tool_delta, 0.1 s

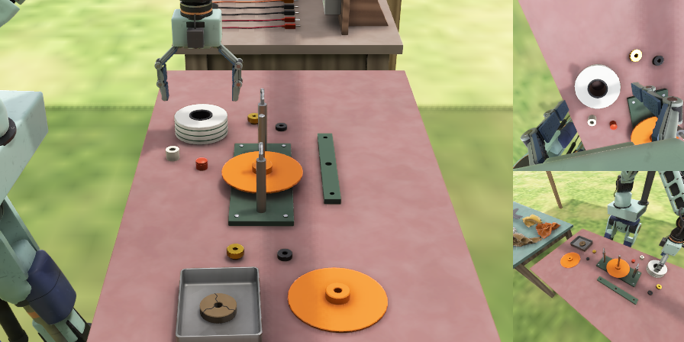R -122 719 1540, 0 100 -1, 100 0 -2, 133. Base. Camera 805, 0 50 86, 100 1 0

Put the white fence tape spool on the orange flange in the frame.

R502499522500501500500 B500500500
